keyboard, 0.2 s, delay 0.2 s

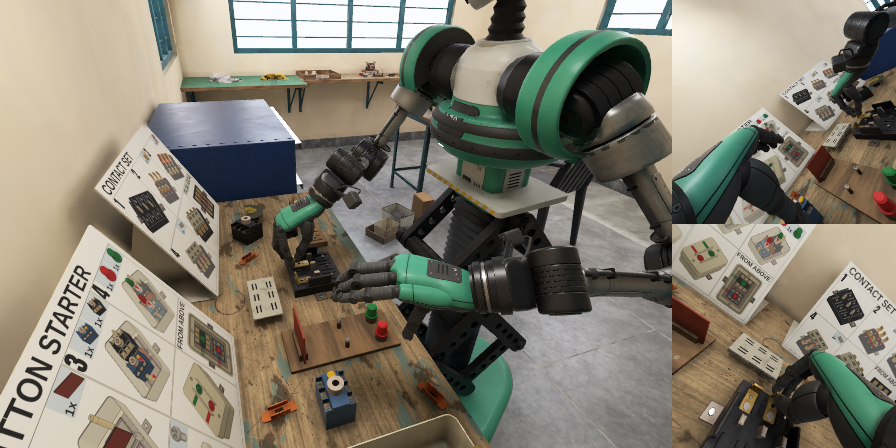R -83 440 612, -7 100 -3, -95 -7 -30, 0, tips 15 39 124, 25 52 126, 6 53 126, -10 43 56, -22 42 51. L 64 347 365, -52 84 14, 81 54 -23, 96, tips 15 12 123, 21 -106 124, 4 -106 125, -13 -107 122, -28 -104 102. Base. Camera 504, 1 50 86, 100 -2 0

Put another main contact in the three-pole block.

-
